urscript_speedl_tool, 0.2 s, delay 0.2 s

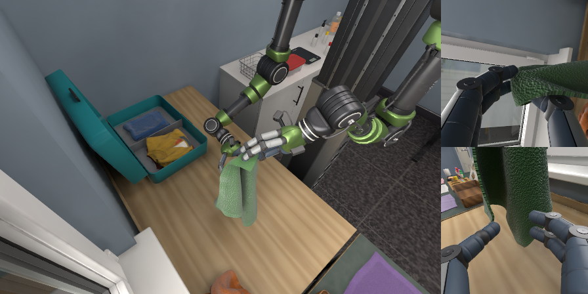R 77 761 490, 6 21 -98, -100 0 -6, 36, tips 0 -27 145, 12 26 146, -12 27 147. L 81 446 348, -94 24 -26, 19 96 20, 0, tips 0 5 145, 12 -4 146, -12 -8 147. Base. Camera 942, 3 77 64, 100 -3 0

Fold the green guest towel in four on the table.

speedl(in_tool([0.000, 0.000, 0.000, 0.00, 0.00, 0.00]), a=5) # right
rq_move(181) # right
set_thumb([0.000, 0.000, 0.000]) # right
set_index([0.000, 0.000, 0.000]) # right
set_middle([0.000, 0.000, 0.000]) # right
speedl(in_tool([0.000, 0.000, 0.000, 0.00, 0.00, 0.00]), a=5) # left
rq_move(255) # left
set_thumb([0.000, 0.000, 0.000]) # left
set_index([0.000, 0.000, 0.000]) # left
set_middle([0.000, 0.000, 0.000]) # left
set_base([0.000, 0.000, 0.00])
